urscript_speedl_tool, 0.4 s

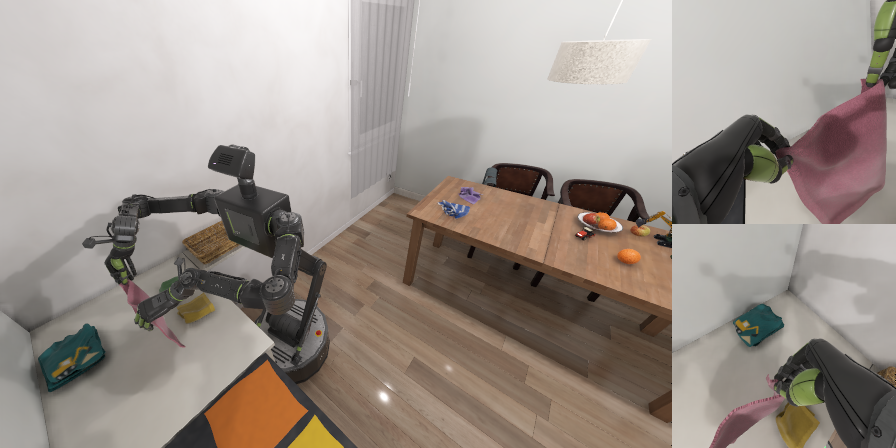R -800 677 629, 16 90 -40, -93 28 25, 0, tips 16 41 124, 21 53 126, 3 49 126, -12 47 121, -28 49 109. L -649 729 509, -48 88 2, 69 36 63, 0, tips 17 -44 122, 22 -58 125, 4 -56 124, -12 -53 122, -28 -55 110. Base. Camera 1774, -2 58 81, 100 4 0

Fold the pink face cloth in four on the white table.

speedl(in_tool([-0.018, 0.006, 0.025, -0.02, -0.05, 0.51]), a=5) # right
rq_move(255) # right
set_thumb([0.000, 0.000, 0.000]) # right
set_index([0.000, 0.000, 0.000]) # right
set_middle([0.000, 0.000, 0.000]) # right
set_ring([0.000, 0.000, 0.000]) # right
set_little([0.000, 0.000, 0.000]) # right
speedl(in_tool([-0.011, -0.002, -0.033, 0.05, -0.34, 0.11]), a=5) # left
rq_move(255) # left
set_thumb([0.000, 0.000, 0.000]) # left
set_index([0.000, 0.000, 0.000]) # left
set_middle([0.000, 0.000, 0.000]) # left
set_ring([0.000, 0.000, 0.000]) # left
set_little([0.000, 0.000, 0.000]) # left
set_base([0.000, 0.000, 0.000])
